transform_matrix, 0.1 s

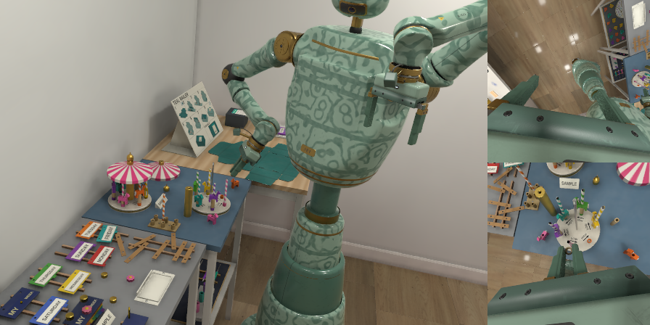R 175 -305 163, 44 -27 -86, -52 -85 0, 14. L 300 350 593, 0 0 -100, 0 -100 0, 110. Base. Camera 1250 880 948, -62 -66 -42, -76 65 11
right matrix: 0.728 -0.524 0.441 0.175 -0.451 -0.852 -0.267 -0.305 0.516 -0.004 -0.857 0.163; gripper: 0.014
left matrix: 1.000 0.001 0.000 0.300 0.001 -1.000 0.001 0.350 0.000 -0.001 -1.000 0.593; gripper: 0.110
base: 0.000 0.000 0.000

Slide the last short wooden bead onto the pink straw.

right matrix: 0.728 -0.525 0.441 0.185 -0.451 -0.851 -0.268 -0.311 0.516 -0.004 -0.857 0.161; gripper: 0.010
